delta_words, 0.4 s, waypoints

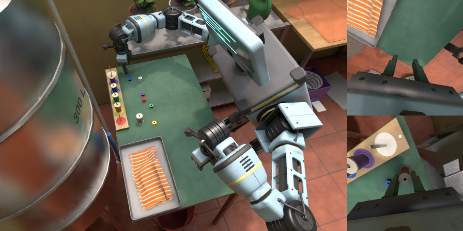R -258 948 965, 1 100 1, -2 -1 100, 32. L 118 819 351, 0 100 0, 80 0 60, 40. Base. Camera 983, 0 82 57, 100 0 0

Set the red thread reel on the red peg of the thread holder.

R right 0 close 6 B500500500
